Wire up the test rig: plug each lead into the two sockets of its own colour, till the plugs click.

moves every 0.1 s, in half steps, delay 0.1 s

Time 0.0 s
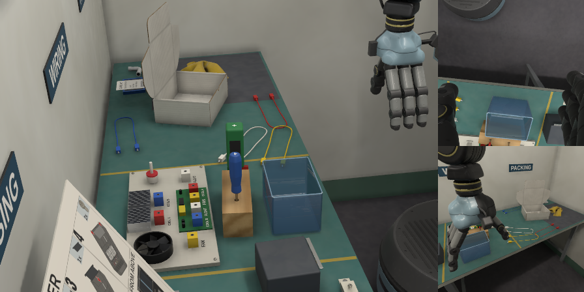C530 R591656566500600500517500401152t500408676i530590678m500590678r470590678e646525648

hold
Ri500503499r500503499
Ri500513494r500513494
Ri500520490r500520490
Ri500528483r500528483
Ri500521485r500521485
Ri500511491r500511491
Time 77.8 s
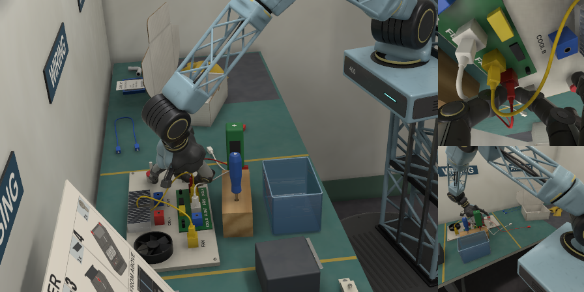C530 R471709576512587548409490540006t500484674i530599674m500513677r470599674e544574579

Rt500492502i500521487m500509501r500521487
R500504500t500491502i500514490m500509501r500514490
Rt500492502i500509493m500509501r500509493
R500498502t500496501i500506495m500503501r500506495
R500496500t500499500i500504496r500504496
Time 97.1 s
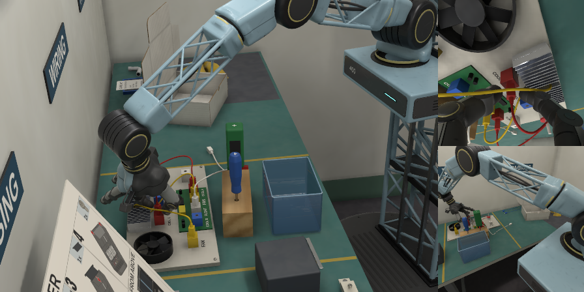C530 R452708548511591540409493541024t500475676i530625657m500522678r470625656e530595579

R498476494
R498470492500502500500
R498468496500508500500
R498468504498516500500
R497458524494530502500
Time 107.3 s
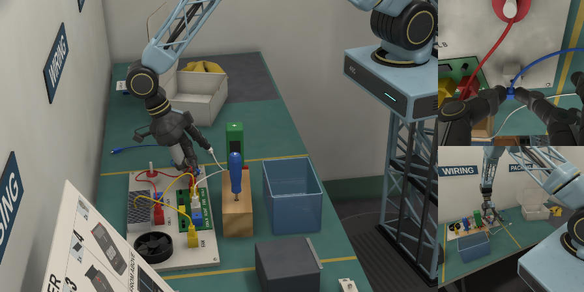C530 R471712595543590497507500600008t500483675i530595676m500514677r470603674e522572613

R498510500499500486500
hold
hold
hold
R498500500
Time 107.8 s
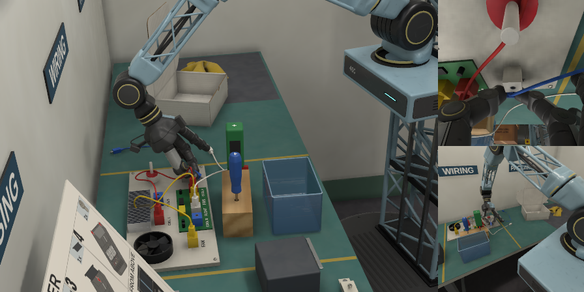C530 R471714595551586496507501600008t500483675i530595676m500514677r470603674e519576613

hold
hold
hold
R506488500
R510478501t500518492i500504498m500472486r500508495
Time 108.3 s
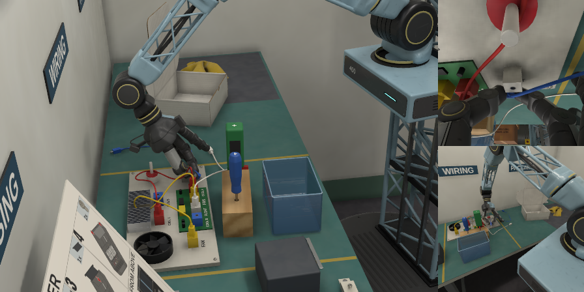C530 R471714595551586496507501600008t500483675i530595676m500514677r470603674e519576614

R508472498502492502500t500530484i500505498m500456472
R504472498502484506500t500537478i500503499m500447461r500506496
R502456494501470512500i500499501r500502499
R504436494499456518500i500497501
R503424490497448522500i500497501r500499501
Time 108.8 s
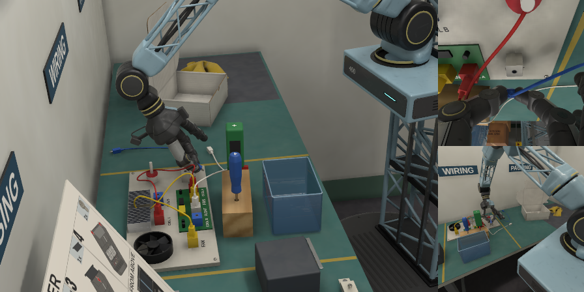C530 R472706595547588502495500600005t500484675i530599675m500513677r470609669e525569612

R503422490497446522500i500497501
R501422488495444522500
R499426482493444520500
R492438468491446520500
R486458453489446519500
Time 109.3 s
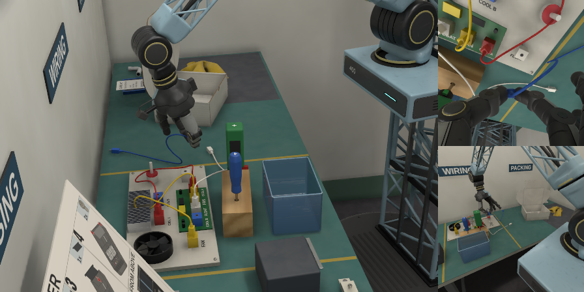C530 R472686592523596516447499585005t500484675i530595676m500513677r470608670e542550612

R485488439485444517500
R487510433483446515500
R494518430481446513500
R502514428481446513500e497494520
R508508428479446511500e495492528
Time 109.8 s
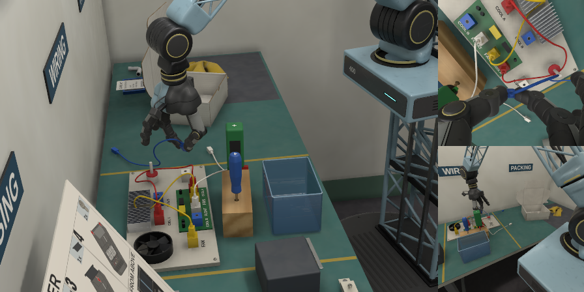C530 R468683576501600508412497548005t500484675i530595676m500513677r470608670e548544613

R512504430478446507500
R516502431476446505500
R518504431476446503500
R515518437476446501500
R513536443474446499500
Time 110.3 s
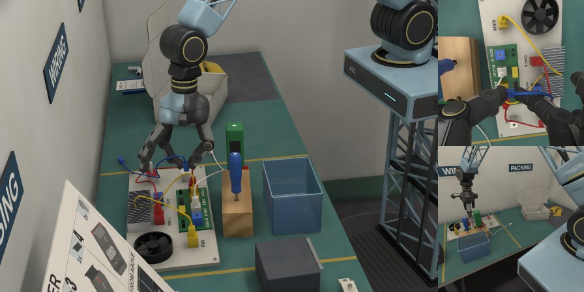C530 R471685554495599486400494494005t500484675i530595676m500513677r470608670e543545622

R508554458474446495500
R503564472476448493500
R499562486480456491500
R500552494484464491500
R500536498488476493500
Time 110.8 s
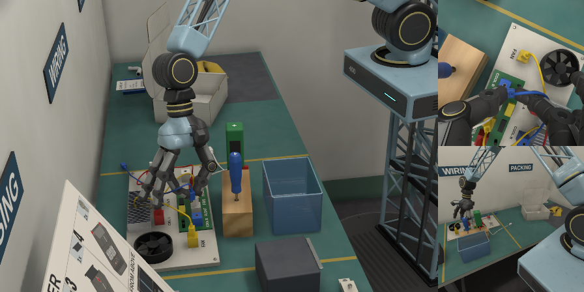C530 R473698545509595469412493454005t500484675i530595676m500513677r470608670e526558632

R498522500492486498500
R498510500496494498500
hold
R500500502
hold
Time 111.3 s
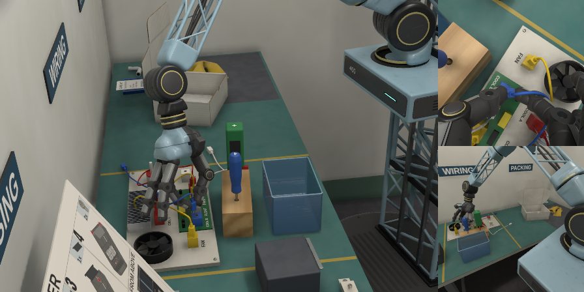C530 R473703544516592466418493443005t500484675i530595676m500513677r470608670e519566637

hold
hold
R510506505496498498500
R518512509494496498500
R512512507494496498500
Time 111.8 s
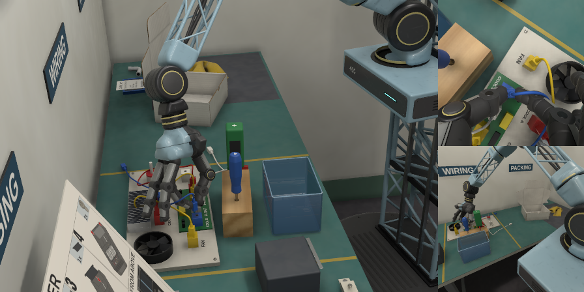C530 R474704545517592464419493442005t500484675i530595676m500513677r470608670e519566638

R504508500
R500508500
R500508500
R500508500
R500508502
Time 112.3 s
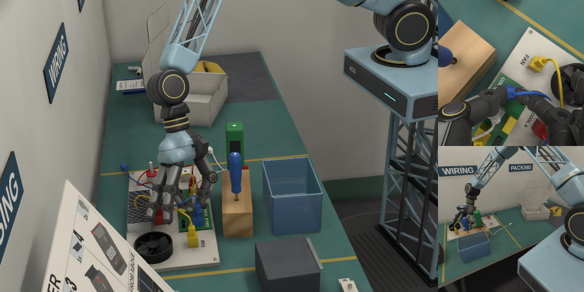C530 R475706545518591463419492441005t500485674i530595676m500513677r470608670e517568641

R498508504
R496508506
R498508504
R502508500
R502510498
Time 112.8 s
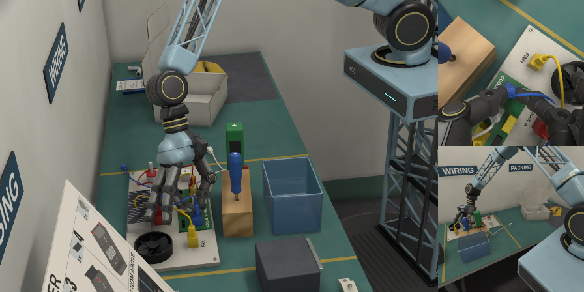C530 R474707546518591462419492441005t500485674i530595676m500513677r470608670e516569641

R502514500
R502516500
R502518500
hold
hold
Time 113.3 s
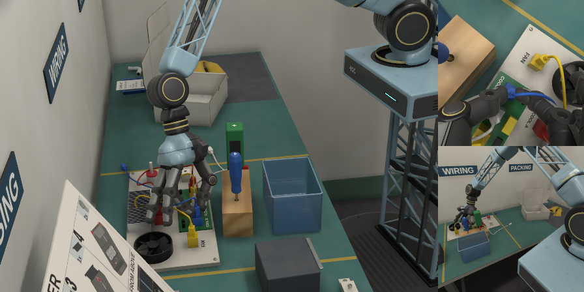C530 R475708546518591462419492441005t500485674i530595676m500513677r470608670e516569641

hold
R502516500
R502522500
R502522500
R500522500
hold
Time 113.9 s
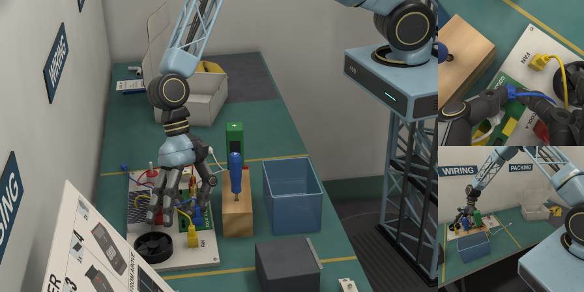C530 R475709546518591462419491441005t500485674i530595676m500513677r470608670e516570641

hold
R500508500
R500498500
R500496500
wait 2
R500502500t500531482i500503499m500451466r500501499
R500508500t500517492i500514493m500471484r500508494
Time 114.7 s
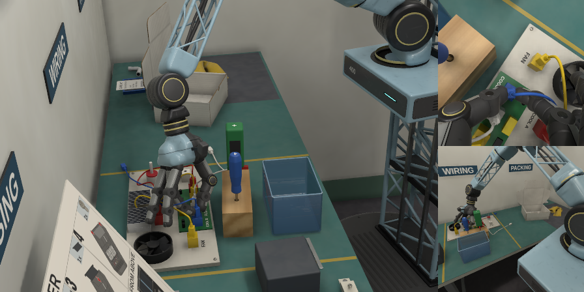C530 R475708546518591462419492441005t500485674i530595676m500513677r470608670e516569641

Rt500498500i500522488m500497498r500509493
Rt500492502i500520487m500508501r500511492
R500504500t500491502i500515489m500509501r500511491
Rt500492502i500510491m500509501
R502496500t500496501m500505501
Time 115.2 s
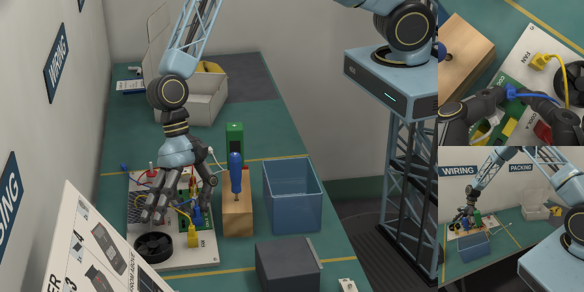C530 R475709546518591463419492441019t500478676i530620661m500520678r470622659e516570640

R500496502t500499500
R498492502t500501500
R498486504
R498476506
R496470508500502500500
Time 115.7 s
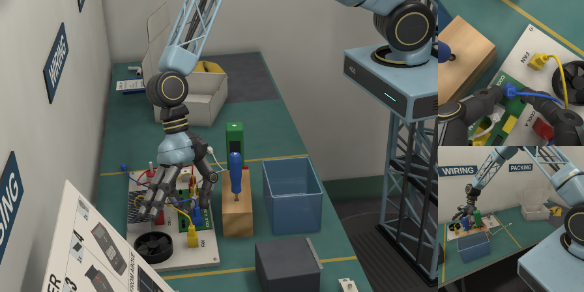C530 R474707546518591463419492441024t500476676i530624657m500523678r470624657e516569641

R496472506502508500500m500499500
R498474504502518500500
R498464504502532500500
R494450510504546500500
R485442517506554500500
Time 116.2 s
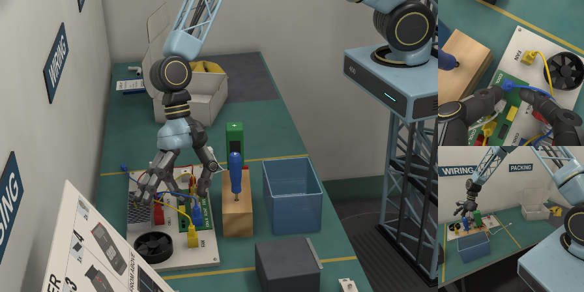C530 R473698548511591461410493457023t500476676i530624657m500522678r470625657e522561641

R477446525506558500500
R470460537506560500500m500499500
R464472546506560500500
R461486550506560498500
R459498554506558498500
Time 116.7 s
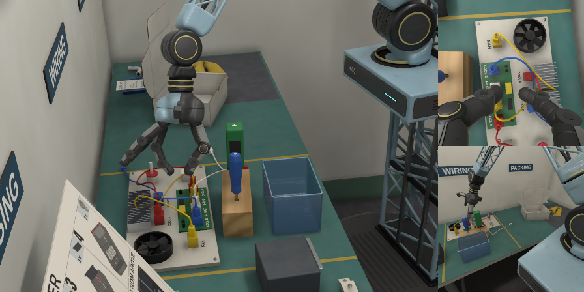C530 R464686559490594466401495516022t500476676i530624657m500521678r470625657e540544634

R457506554506558498500
R457508552506560498500
R459508550506560496500
R461508550506560496500
R461510552504560496500
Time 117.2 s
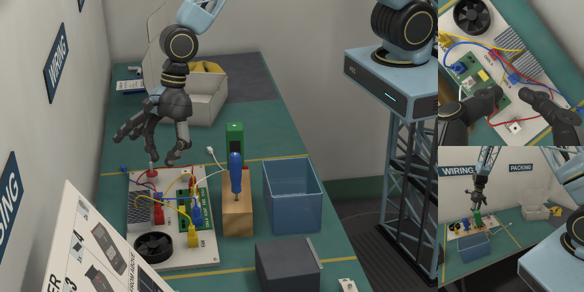C530 R453688573478595480425497566022t500476676i530624657m500521678r470625657e545543623

R463512550504558496500
R465512550504558496500
R467510550504560496500e505520450
R471510551502560494500
R471512553502560494500
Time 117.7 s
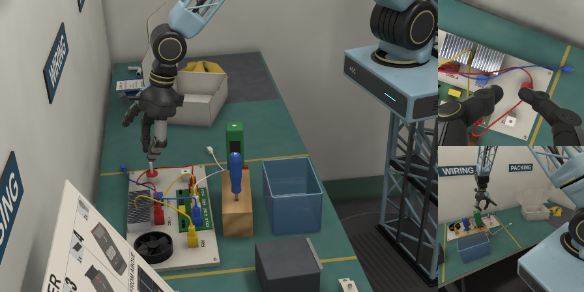C530 R445690586475597493466498594022t500476676i530624657m500521678r470625657e546546613

R473512553502558494500
R475512551500558496500
R475510553500560496500
R475510553500560494500
R475512551498558494500
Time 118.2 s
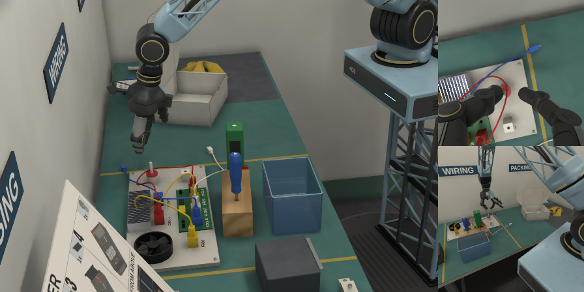C530 R438693601480598505522499598022t500476676i530624657m500521678r470625657e544554603

R475512553498558496500
R475510553496558498500
R475510549496556498500
R478510545498550498500
R480508537498540498500
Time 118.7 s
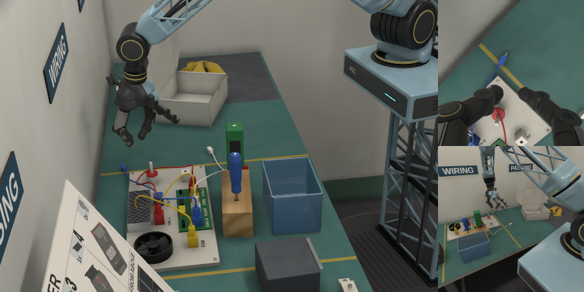C530 R431696616489599511572500569022t500476676i530624657m500521678r470625657e535565598

R487504523498526498500
R491502518498514500500
R496502506500506500500
R500500500500502500500
R500500498
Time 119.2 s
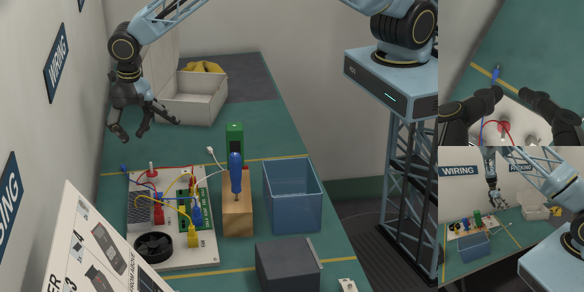C530 R429697619492599511581500559022t500476676i530624657m500521678r470625657e533568599

hold
R498502500t500499500m500501500
R492510498
R482522493500498500500
R471538488500496500500m500501500
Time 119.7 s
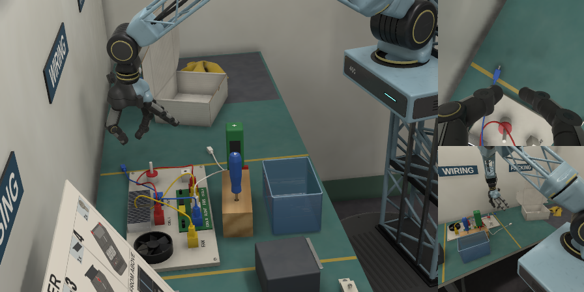C530 R428699619492599511581500559023t500476676i530624657m500522678r470625657e532569598

R465546488500494500500
R468536490
R480522493
R492510496500498502500
hold
